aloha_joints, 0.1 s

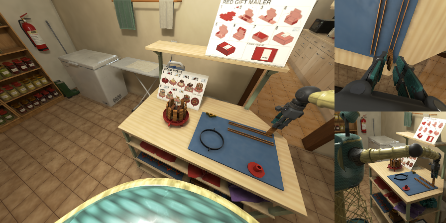R joints 114 52 47 83 108 70 -61, 823 -480 134, -1 0 -100, 99 -12 -1, 26. Torso joints 710. Base. Camera 128 27 712, 68 25 -70, 34 -94 0
[1.991, 0.911, 0.823, 1.449, 1.894, 1.221, -1.071, 0.24, 0.710, 0.000, 0.000, 0.000]

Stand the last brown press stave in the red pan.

[1.978, 0.909, 0.821, 1.448, 1.889, 1.205, -1.069, 0.24, 0.710, 0.000, 0.000, 0.000]
